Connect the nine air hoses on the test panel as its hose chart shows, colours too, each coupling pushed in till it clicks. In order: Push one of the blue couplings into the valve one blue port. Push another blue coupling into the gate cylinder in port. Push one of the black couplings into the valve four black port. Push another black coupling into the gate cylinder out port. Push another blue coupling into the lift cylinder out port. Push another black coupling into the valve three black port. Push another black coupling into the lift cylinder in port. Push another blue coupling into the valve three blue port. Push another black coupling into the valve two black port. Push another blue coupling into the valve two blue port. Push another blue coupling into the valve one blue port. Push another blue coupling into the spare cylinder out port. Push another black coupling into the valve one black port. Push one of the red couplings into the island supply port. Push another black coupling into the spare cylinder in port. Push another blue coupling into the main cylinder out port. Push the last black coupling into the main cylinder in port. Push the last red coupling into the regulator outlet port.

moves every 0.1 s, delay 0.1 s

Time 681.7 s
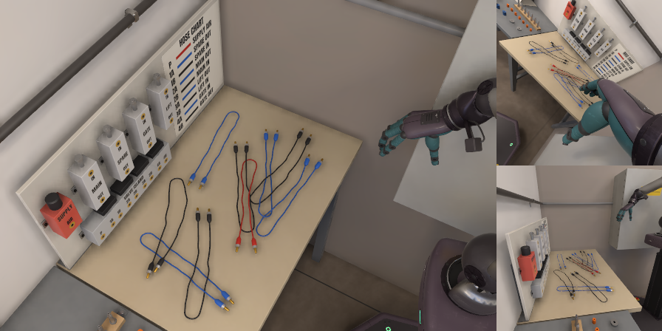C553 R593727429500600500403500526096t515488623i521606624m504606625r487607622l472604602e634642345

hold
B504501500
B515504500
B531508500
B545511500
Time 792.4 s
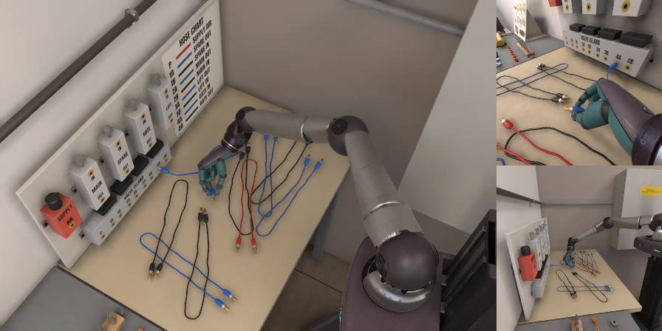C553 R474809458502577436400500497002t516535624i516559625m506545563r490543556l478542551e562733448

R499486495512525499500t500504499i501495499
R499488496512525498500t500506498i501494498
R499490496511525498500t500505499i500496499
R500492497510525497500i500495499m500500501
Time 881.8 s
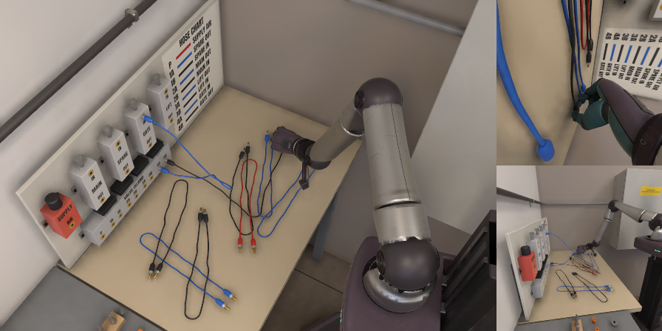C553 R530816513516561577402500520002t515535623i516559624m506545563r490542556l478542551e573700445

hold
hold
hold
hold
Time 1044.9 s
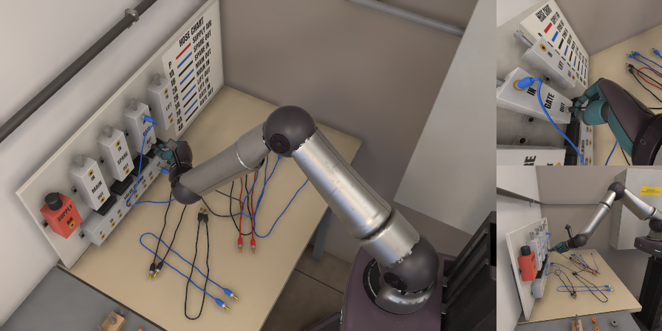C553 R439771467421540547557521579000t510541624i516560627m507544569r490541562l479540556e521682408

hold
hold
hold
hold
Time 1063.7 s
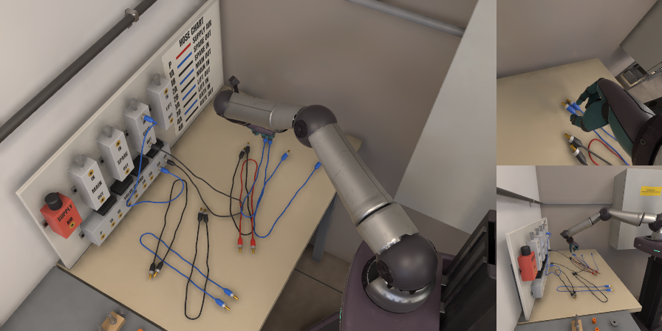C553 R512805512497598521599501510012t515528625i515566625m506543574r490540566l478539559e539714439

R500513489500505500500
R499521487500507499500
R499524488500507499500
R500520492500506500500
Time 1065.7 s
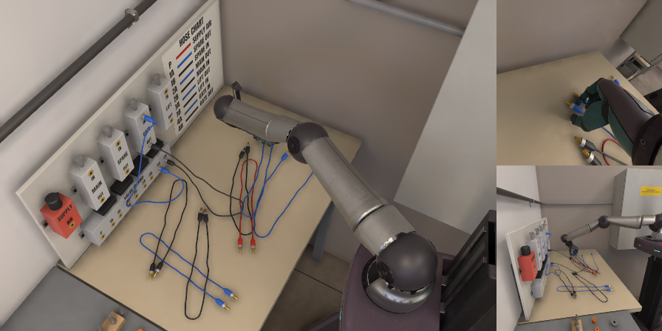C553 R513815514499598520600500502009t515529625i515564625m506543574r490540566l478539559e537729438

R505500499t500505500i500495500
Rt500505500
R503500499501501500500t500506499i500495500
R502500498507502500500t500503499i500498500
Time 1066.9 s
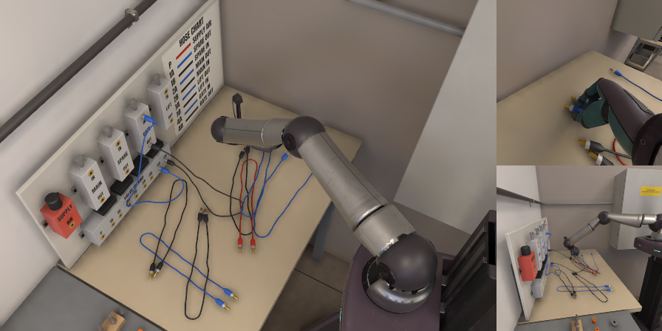C553 R514815514506583555600500490001t515535625i516559626m506543569r490540561l479540555e534721436

R499502496522506497500m500500497r500501497l500500498
R499502496516504497500
R500501497510503499500m500500497r500501498l500501498
hold
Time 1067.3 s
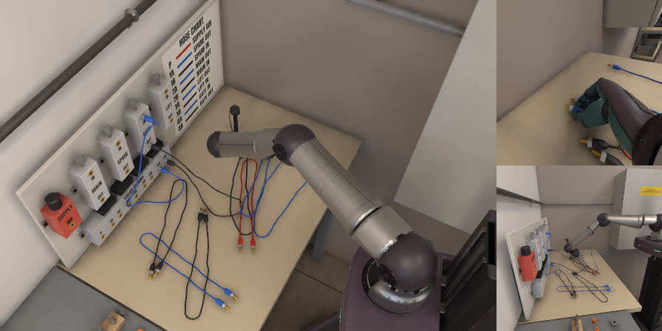C553 R514815514511570571599500484001t515535625i516559626m506544566r490541558l479540552e529724433

hold
Rm500501498r500501499l500501499
hold
hold
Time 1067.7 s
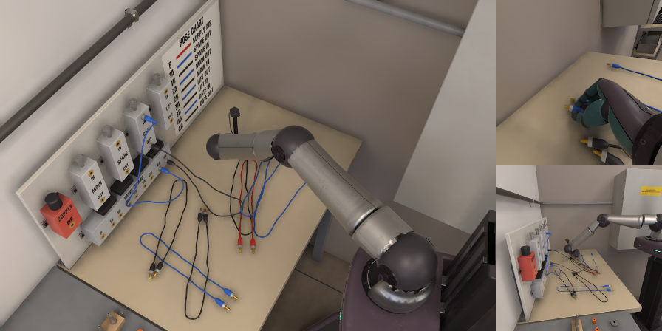C553 R514815514512568572599501483002t515535625i516559626m506544563r490542557l478541551e528725432

Rr499501499
hold
hold
R500501499502500499500t502512496i502488496r500501500
R500502499503500499500t502513496i502487495
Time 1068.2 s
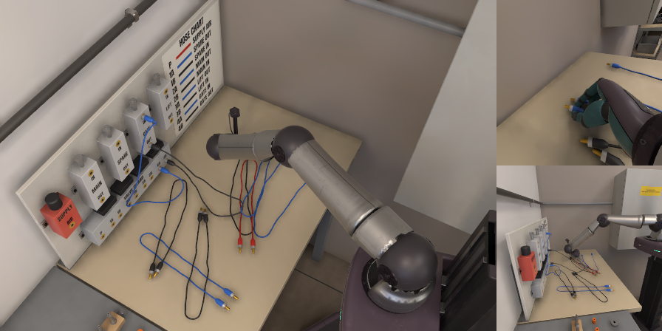C553 R514815514512568572599501483002t515535625i516559626m506545563r490542556l478542551e528725432

R500502499503500499500
R501500499
R500490498500499500500
R498478497499497500500t501514495
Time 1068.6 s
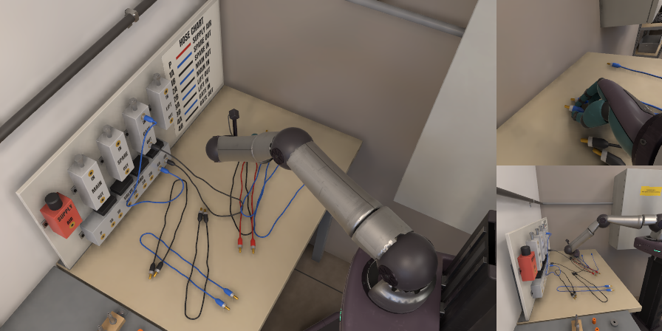C553 R514815514512566574599500483002t515535625i516558625m506545563r490543556l478542551e527726432

R493461495498491500500
R487449491496484501500e502436492
R481446487495479500500
R477450484494476500500
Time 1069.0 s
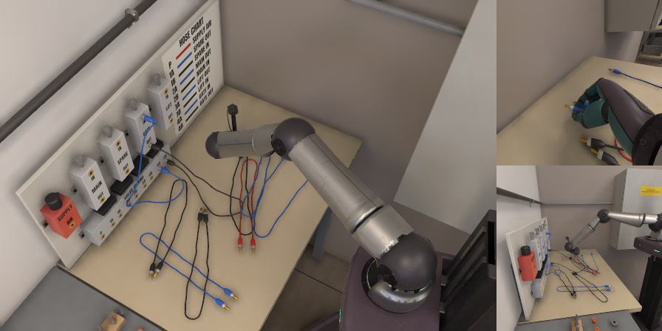C553 R512806513507567574600500491001t514535624i516558625m506545563r490543556l478542551e528714431

R474456483494476500500
R472461482494475499500
R470465481494475499500
R467467480495474499500
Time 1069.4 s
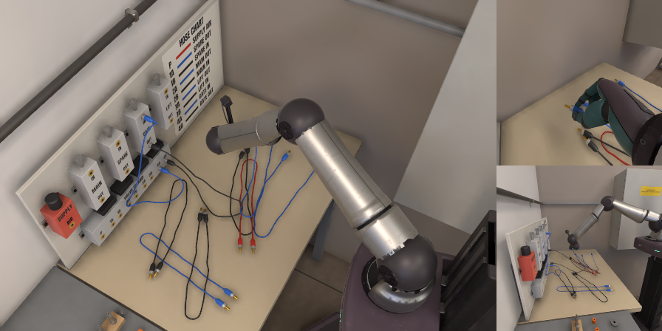C553 R504792508489571569599500516001t514535624i516558625m506545563r490543556l478542551e530695426

R465469479495474498500
R464471479495474498500
R462473479495474498500
R460475479496474498500
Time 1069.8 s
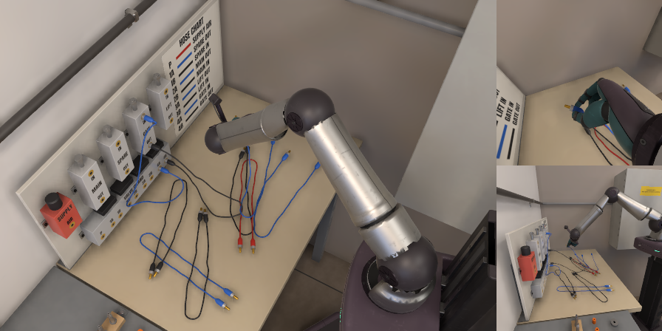C553 R492783501472576559591500542001t514535624i516558625m506545563r490543556l478542551e533683421

R458477479496474498500
R456478478496475497500
R453480479496475497500
R451482481497475496500
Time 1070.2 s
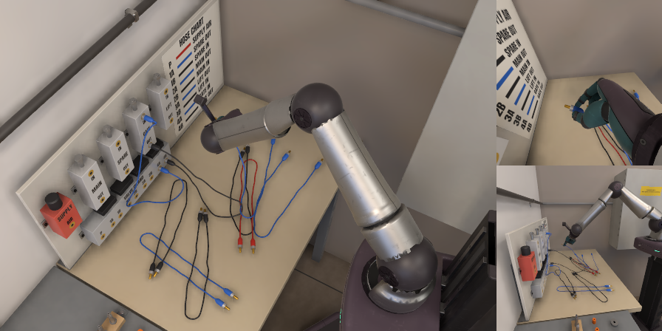C553 R479776495460579546576500565001t514535624i516558625m506545563r490543556l478542551e535676417

R448485485497476497500
R449488490498479497500
R455492496498485498500
R465495501499490499500
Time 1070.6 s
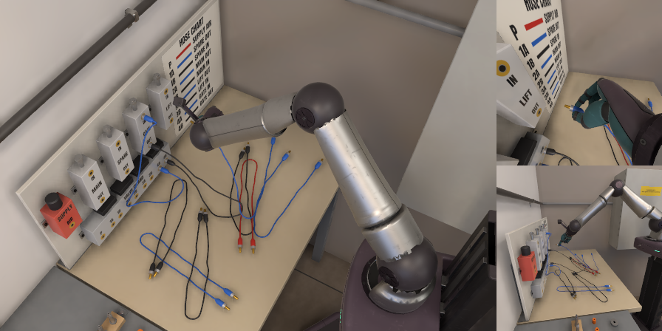C553 R463771489453582533557500582001t514535624i516558625m506545563r490543556l478542551e535675416

R478496502
hold
hold
hold
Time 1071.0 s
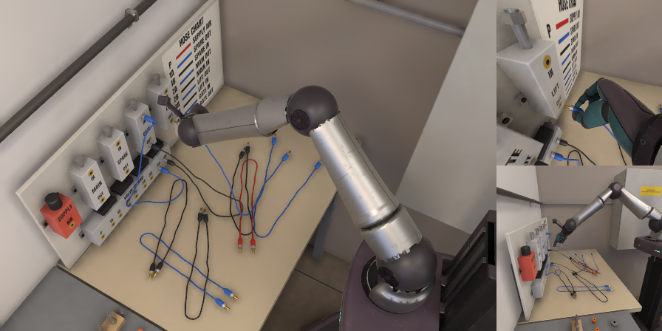C553 R454770489452583528550500587001t514535624i516558625m506545563r490543556l478542551e533679418

hold
hold
hold
hold
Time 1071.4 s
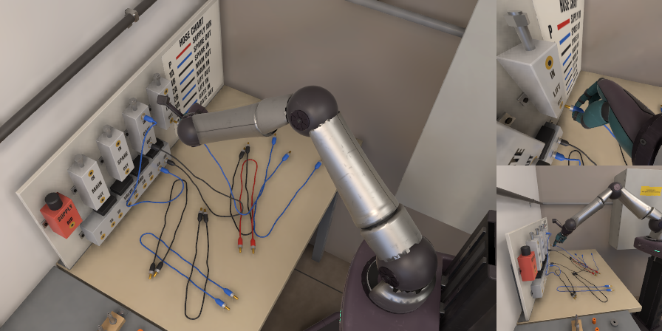C553 R454770489451583528550500587001t514535624i516558625m506545563r490543556l478542551e533679418

hold
hold
hold
hold
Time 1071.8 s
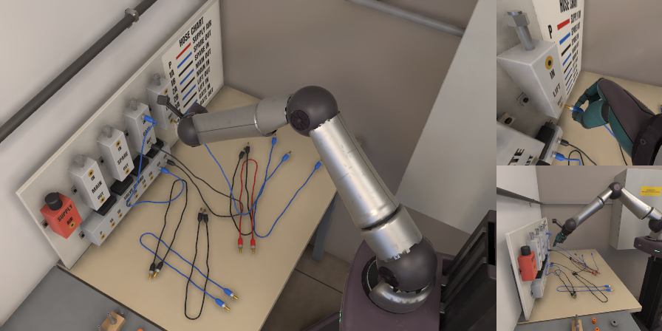C553 R454770489451583528550500587001t514535624i516558625m506545563r490543556l478542551e533679418

hold
hold
hold
hold
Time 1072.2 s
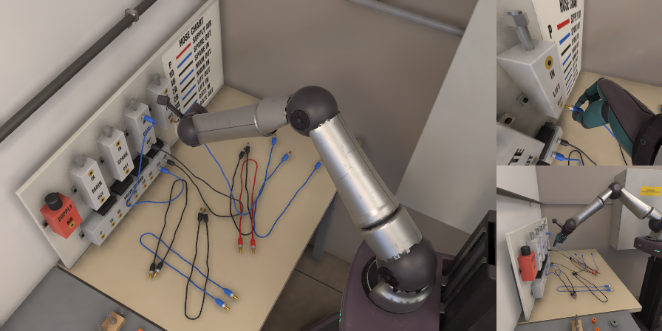C553 R454770489451583528550500587001t514535624i516558625m506545563r490543556l478542551e533679418

hold
hold
hold
hold
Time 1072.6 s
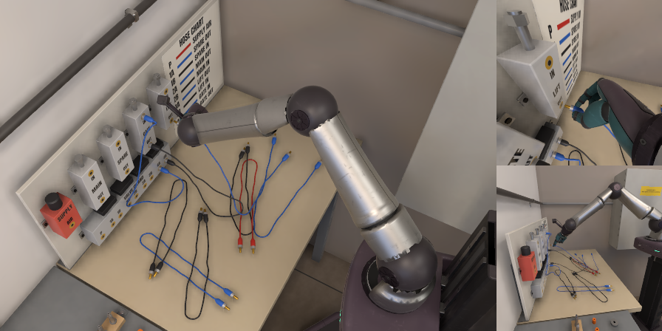C553 R454770489451583528550500587001t514535624i516558625m506545563r490543556l478542551e533679418

hold
hold
R498500502499501497500t503516495i502485495
R496501503497501494500t503517494i503484494
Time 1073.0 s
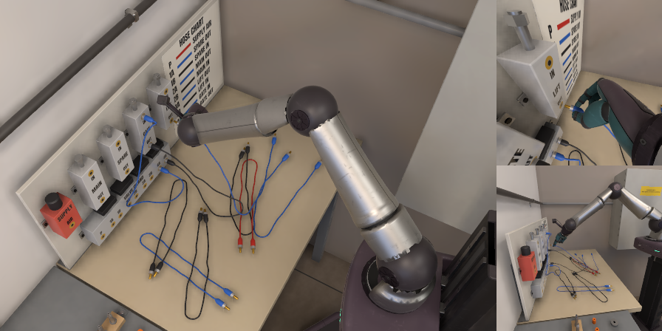C553 R454770489451583528550500587001t514535624i516558625m506545563r490543556l478542551e533679418

R494502504497501494500
R494501503497501496500
hold
hold
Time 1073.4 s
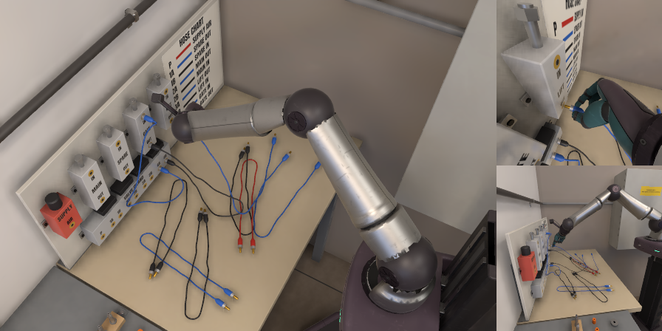C553 R452771490456586526551500586001t514535624i517558625m506545562r490543556l478542551e531682419

hold
hold
hold
hold
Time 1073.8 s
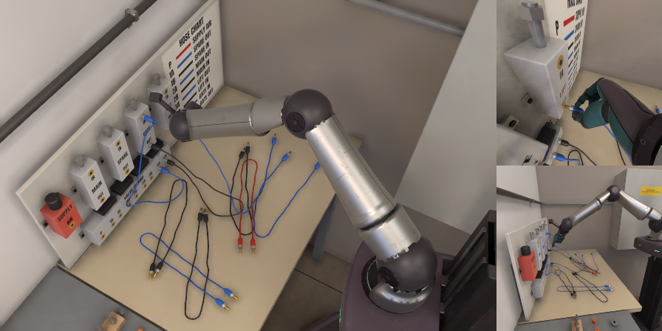C553 R452771490457587525551500586001t514535624i517558625m506545562r490543556l478542551e531682419

hold
hold
hold
hold
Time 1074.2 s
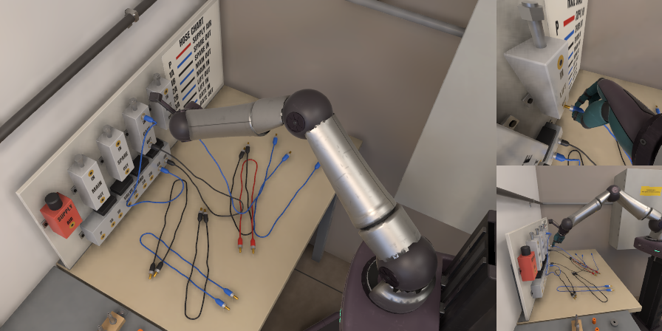C553 R452771490457586525551500586001t514535624i517558625m506545562r490543556l478542551e531682419

hold
R500498501
hold
R500498501
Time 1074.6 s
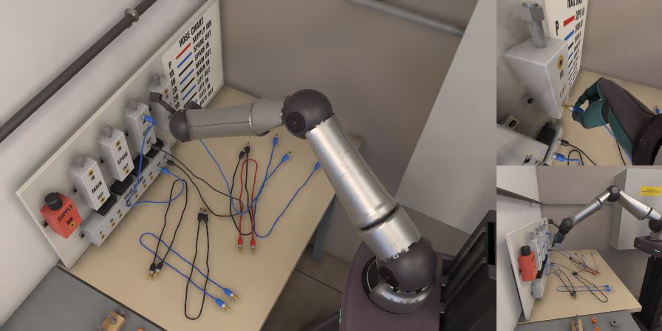C553 R452771490457586525551500586001t514535624i517558625m506545562r490543556l478542551e531682419

R500498501t504517494
R500497500
R500496500
R500496500
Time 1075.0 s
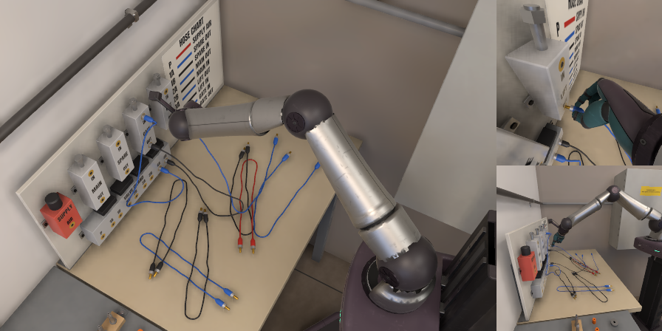C553 R451770491457587525551500586001t514536624i517558625m506545562r490543556l478542551e531683419

R500496500
hold
hold
hold
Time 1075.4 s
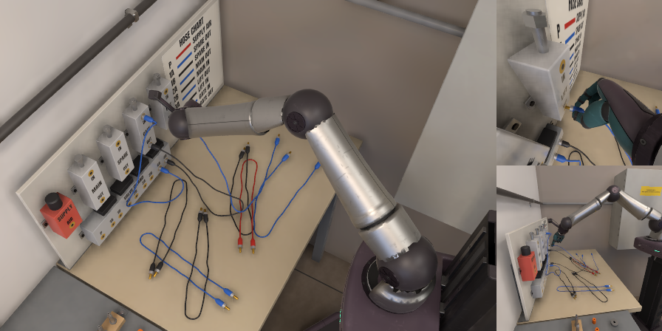C553 R451770491457587525551500586001t514536624i517558625m506545562r490543556l478542551e531683419

R501498499
hold
hold
hold
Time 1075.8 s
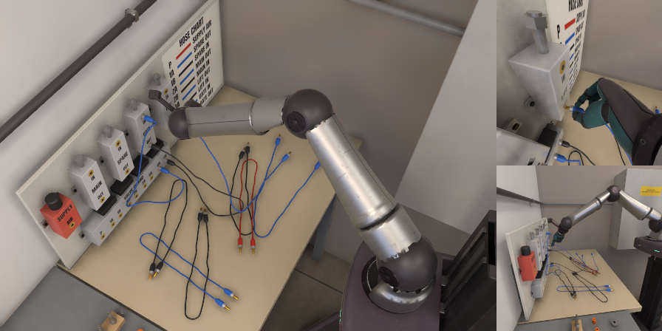C553 R451770491457587525551500586001t514536624i517558625m506545562r490543556l478542551e531682419

hold
R500498500t506518493i503482493
R499499500501501500500t506519493
R497499500501504500500i502482493
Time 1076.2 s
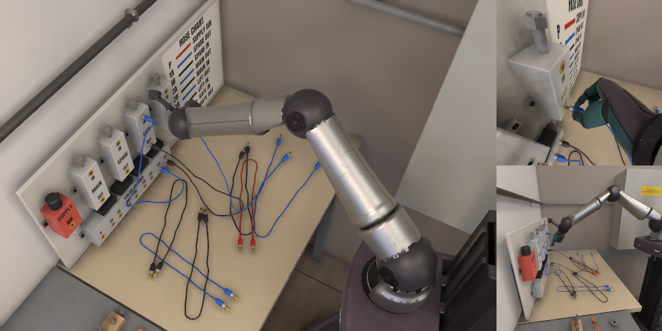C553 R451770491457587525551500586001t514536624i517558626m506545562r490543556l478542551e531682419

R495499499501507500500
R494499498500508501500
R494499498500507501500
R494499499500505501500
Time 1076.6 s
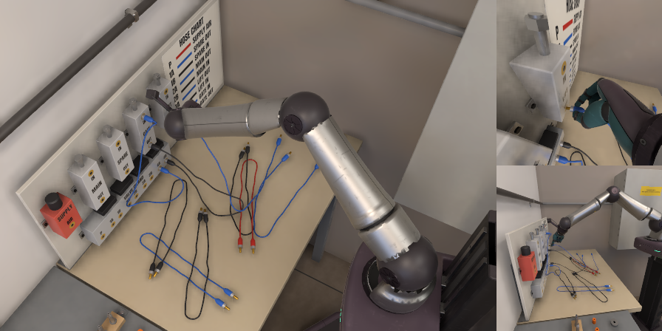C553 R451769491459587528556500583000t513536624i517558626m506545562r490543556l478542551e529684419

R494499500
R495499501
Rt508518494
hold
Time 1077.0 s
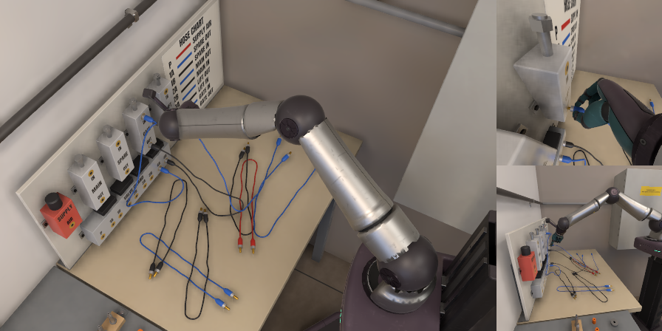C553 R450769491460586530559500580000t513536624i517559626m506545562r490543556l478542551e527686418

hold
hold
hold
hold
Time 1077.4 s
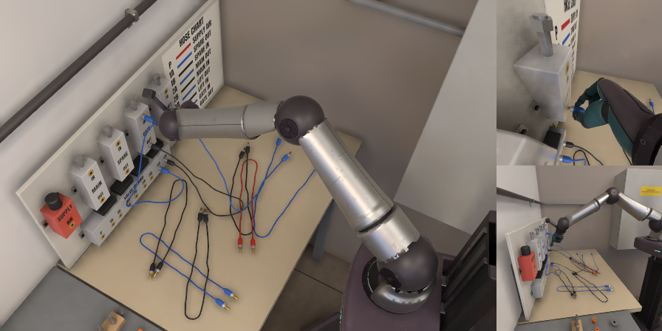C553 R450769491460586530559500580000t513537624i517559626m506545562r490543556l478542551e527686418

hold
Rt508517494
R499499500t504508498i501491497
R501499500501500502500t500499500i500501500
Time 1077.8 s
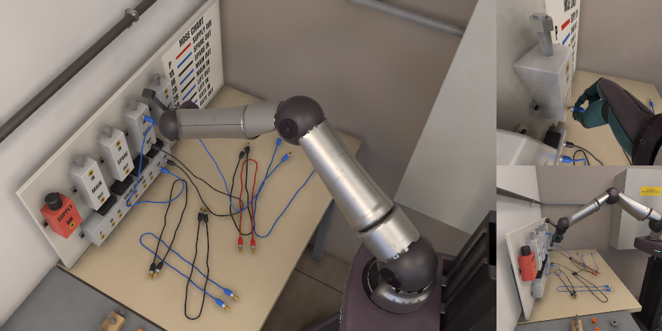C553 R450769491460586530559500580000t513537624i517559626m506545562r490543556l478542551e527686418

R504501498504500509500t500498500i500502500
R508503497507501518500t500496500i500504500
R513506494508502524500t500496500
R515506493509502528500m500500501
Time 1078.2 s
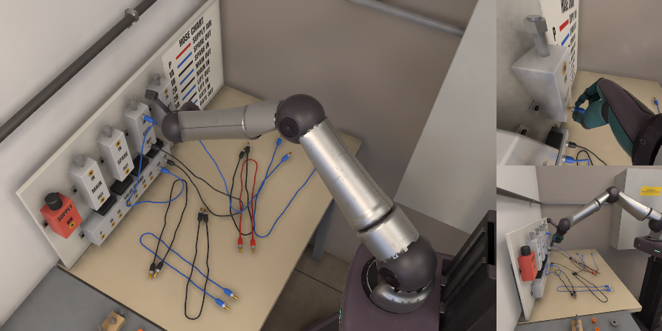C553 R449770491454582533560501580004t513534624i516561626m506545562r490543556l478542551e528684418

R515508492509502529500t501498500m500500502r500500503l500499501
R514509492509502529500i499500500m500499507r500497506l501498505
R512508493509502530500t502499500m500499505r500499504l500499504
R509507494508502528500m500499507r500497504l501499506
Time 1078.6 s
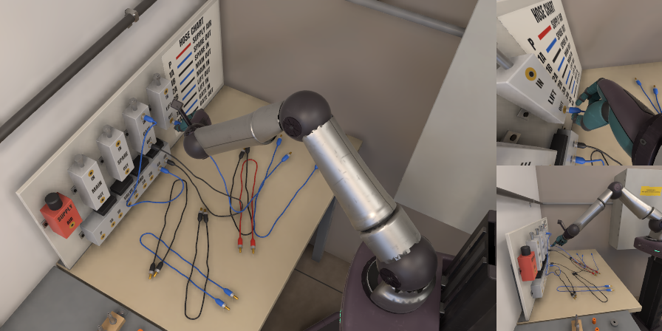C553 R453771490433562542559511580008t514531624i516564626m506544565r490542559l478541552e529679414

R506504496506501522500m500500505r500498503
R503502497m500500505r500498503l501499504
Rr500500502
hold
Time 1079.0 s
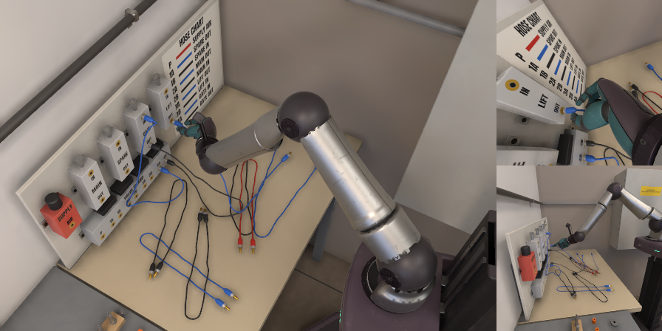C553 R455772489421541546557520580008t515530624i515564626m506543573r490539564l479539558e529680415

Rr500501501
Rr500501501
hold
hold
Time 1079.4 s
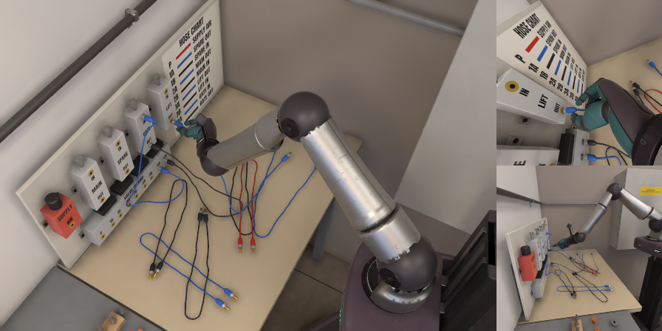C553 R455772489420539546556520580008t515530624i515564626m506543574r490540565l479539559e529680416

hold
hold
hold
hold
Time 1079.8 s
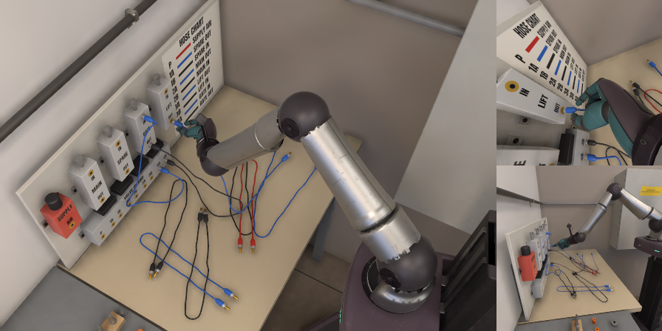C553 R455772489420539546556521580008t515530624i515564626m506543574r490540566l479539559e529680416

Rt500504500i501493500
R500499499
Rt500504500i501493499
Rt500504500i501493499
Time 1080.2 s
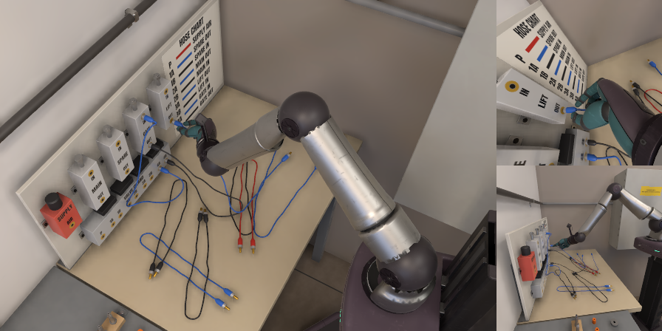C553 R455772489420539546556521580003t515533624i516559626m506543574r490540566l479539559e529680415

Rt500504500i500494500
Rt500502499i500497499
Rt501511497i502489496m500500498r500500499l500500499
Rt501518494i503482493m500500497r500500497l500500497
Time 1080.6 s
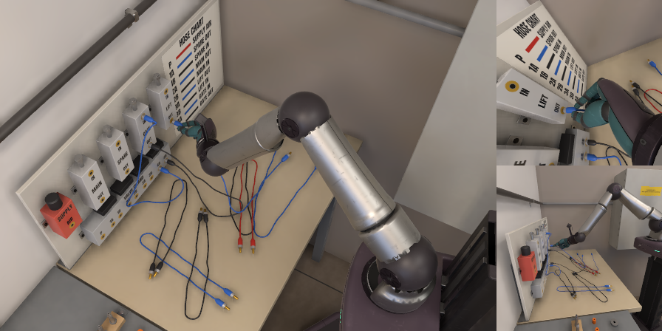C553 R455772489420539546557521580000t515535625i516555626m506543574r490540566l479539559e529680415

R499499499m500500497l501500497
R498499500t501510497i502489496m500500497r500500497
R496498501t501508498i502491497m500500497r500500497l500501498
R495498501r500501498
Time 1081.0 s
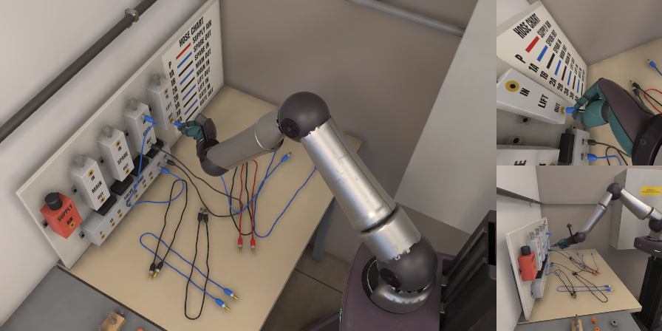C553 R455772489420539546557521580000t515537624i516554626m506543570r490540562l479539557e529680415

R493497502
R492497503
R490497503
R489498503
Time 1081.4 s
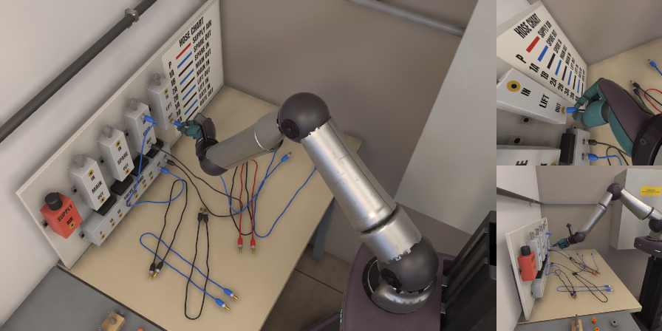C553 R454772489421539547557521580000t514536624i517555626m506543568r490541561l478540555e528681415

R488498503
R487498504
hold
R488499503
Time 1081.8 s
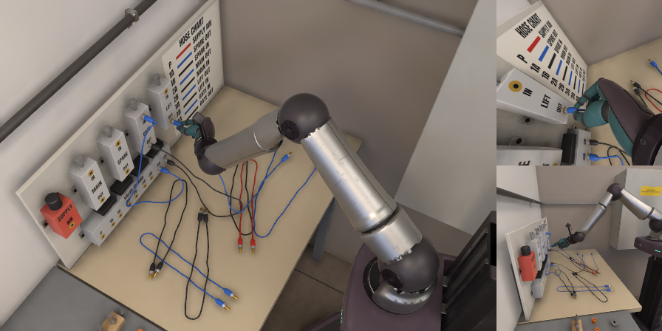C553 R453771489421539547557521579000t512537624i516556626m506543568r490541561l478540555e528681415

hold
hold
hold
hold
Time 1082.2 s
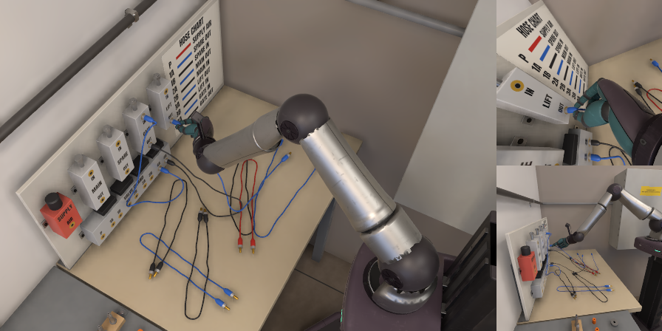C553 R453771490421539547557520579000t512537624i516556626m506543568r490541561l478540555e527682415

hold
hold
hold
hold
